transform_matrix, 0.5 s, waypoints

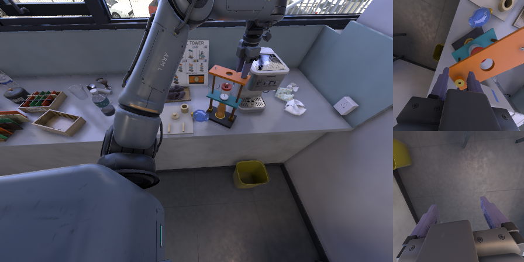R 531 -256 948, 0 0 -100, 0 -100 0, 94. L 480 617 1366, 0 0 -100, -13 99 0, 41. Base. Head 81 55. Camera 172 71 1716, 9 57 -82, 99 -16 0
right matrix: 1.000 0.000 0.001 0.531 0.000 -1.000 0.001 -0.256 0.001 -0.001 -1.000 0.948; gripper: 0.094
left matrix: -0.991 -0.131 0.004 0.480 -0.131 0.991 0.003 0.617 -0.005 0.003 -1.000 1.366; gripper: 0.041
base: 0.000 0.000 0.000
head: 1.409 0.959

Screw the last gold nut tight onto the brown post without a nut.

right matrix: 1.000 0.000 0.000 0.530 0.000 -1.000 0.000 -0.256 0.000 0.000 -1.000 0.947
left matrix: -0.840 -0.542 0.002 0.350 -0.542 0.840 -0.002 0.596 0.000 -0.003 -1.000 1.314
head: 1.407 0.959
